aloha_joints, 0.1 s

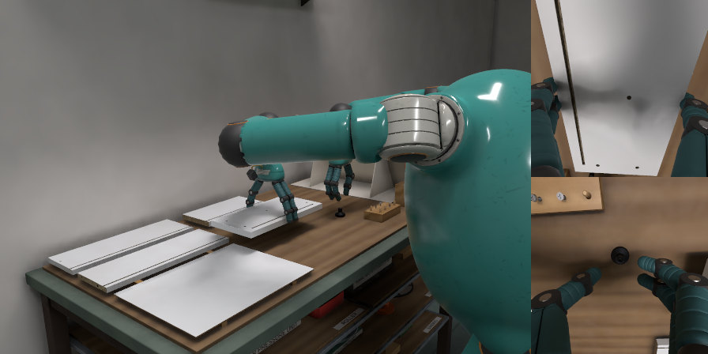R joints 92 54 -74 99 87 -85 -31, 492 -139 83, 0 0 -100, -10 99 0, 42, tips 0 -30 146, 12 29 146, -12 29 147. L joints 88 46 -66 87 -97 91 65, 526 123 78, -2 1 -100, 100 10 -2, 126, tips 0 78 143, 12 -76 145, -12 -76 145. Torso joints 451. Base. Camera -387 979 480, 71 -66 -24, -68 -73 -3
[1.543, 0.800, -1.155, 1.523, -1.691, 1.587, 1.131, 1.00, 0.000, 0.078, 0.143, 0.012, -0.076, 0.145, -0.012, -0.076, 0.145, 1.602, 0.938, -1.284, 1.722, 1.526, -1.483, -0.543, 0.34, 0.000, -0.030, 0.146, 0.012, 0.029, 0.146, -0.012, 0.029, 0.147, 0.451, 0.000, 0.000, 0.000]

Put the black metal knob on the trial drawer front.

[1.545, 0.801, -1.154, 1.526, -1.690, 1.590, 1.134, 0.97, 0.000, 0.065, 0.148, 0.012, -0.068, 0.149, -0.012, -0.064, 0.149, 1.609, 0.969, -1.271, 1.754, 1.543, -1.498, -0.541, 0.34, 0.000, -0.032, 0.146, 0.012, 0.031, 0.146, -0.012, 0.031, 0.147, 0.451, 0.000, 0.000, 0.000]
